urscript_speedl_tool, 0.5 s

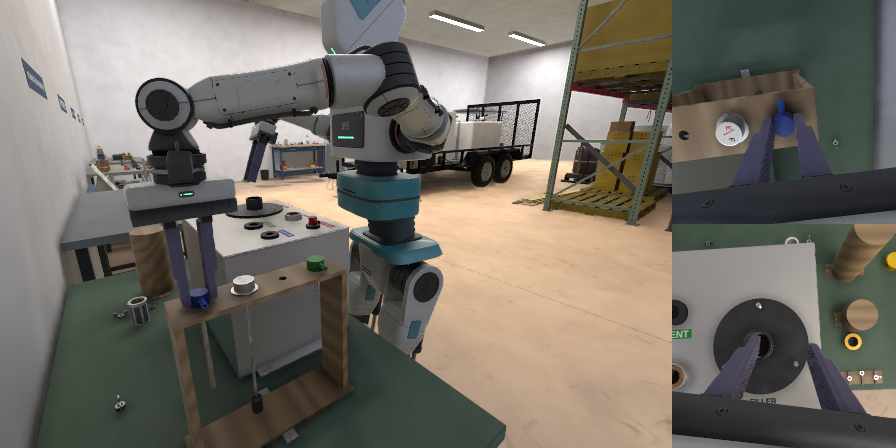R -270 131 973, -29 93 -23, -43 9 90, 62. L -209 225 415, 0 100 0, -81 0 -59, 25. Base. Camera 522, 0 28 96, 100 2 0

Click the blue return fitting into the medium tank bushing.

speedl(in_tool([0.000, 0.000, 0.000, 0.00, 0.00, 0.00]), a=5) # right
rq_move(132) # right
speedl(in_tool([0.001, 0.000, -0.091, 0.00, 0.00, 0.00]), a=5) # left
rq_move(254) # left
set_base([0.000, 0.000, 0.000])
